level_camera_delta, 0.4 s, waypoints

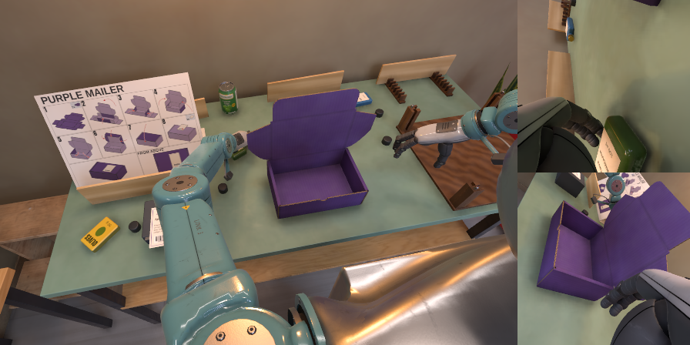R 396 564 449, 4 100 8, -91 0 42, 83, tips 15 -3 125, 21 95 126, 4 96 125. L -113 696 624, -38 79 48, -79 0 -61, 71, tips 15 -5 125, 21 -90 126, 4 -91 126. Base. Camera 1517, -3 81 59, 100 4 0

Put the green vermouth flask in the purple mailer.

R500500501500500500499t500500500i499500500m500500500 L500500500500500500496t500496500i500504500m500503500
